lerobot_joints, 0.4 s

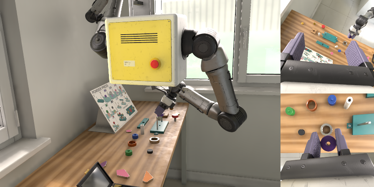R joints 15 21 -60 127 -135 83 -29, 244 42 174, -13 57 -81, 98 21 -1, 35. L joints 150 -5 125 113 -111 -100 37, 419 360 615, 33 -75 -57, -91 -40 0, 94. Torso joints 535. Base. Camera -1008 -395 620, 89 39 -25, 39 -92 -4
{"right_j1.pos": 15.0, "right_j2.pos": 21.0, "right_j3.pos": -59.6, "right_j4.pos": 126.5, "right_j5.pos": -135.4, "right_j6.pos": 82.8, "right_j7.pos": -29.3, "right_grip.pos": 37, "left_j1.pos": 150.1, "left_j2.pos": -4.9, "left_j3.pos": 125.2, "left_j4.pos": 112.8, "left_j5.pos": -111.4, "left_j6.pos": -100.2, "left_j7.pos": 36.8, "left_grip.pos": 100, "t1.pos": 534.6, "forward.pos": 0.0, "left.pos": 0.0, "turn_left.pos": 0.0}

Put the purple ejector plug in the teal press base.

{"right_j1.pos": 22.0, "right_j2.pos": 13.3, "right_j3.pos": -55.5, "right_j4.pos": 111.6, "right_j5.pos": -134.8, "right_j6.pos": 79.9, "right_j7.pos": -28.3, "right_grip.pos": 31, "left_j1.pos": 150.1, "left_j2.pos": -4.9, "left_j3.pos": 125.2, "left_j4.pos": 112.7, "left_j5.pos": -111.5, "left_j6.pos": -100.2, "left_j7.pos": 36.9, "left_grip.pos": 100, "t1.pos": 534.6, "forward.pos": -0.2, "left.pos": 0.0, "turn_left.pos": 0.0}
